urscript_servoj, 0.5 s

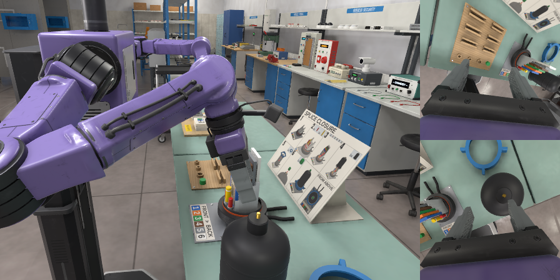R joints 143 112 45 138 31 113 5, 389 -391 295, 33 -8 -94, -22 -98 0, 70. L joints 77 91 106 131 76 81 33, 415 272 305, 22 -35 -91, 25 -88 39, 80. Torso joints 834. Base. Camera 250 -860 583, 13 92 -38, 99 -13 2
servoj([2.5037, 1.9592, 0.7825, 2.4110, 0.5427, 1.9758, 0.0930]) # right
rq_move(65) # right
servoj([1.3361, 1.5869, 1.8501, 2.2860, 1.3289, 1.4224, 0.5681]) # left
rq_move(38) # left
set_torso([0.834])
set_base([0.000, 0.000, 0.0000])

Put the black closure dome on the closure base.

servoj([2.4855, 1.9526, 0.8021, 2.3762, 0.4361, 2.0618, 0.2728]) # right
set_base([0.000, 0.000, 0.0003])
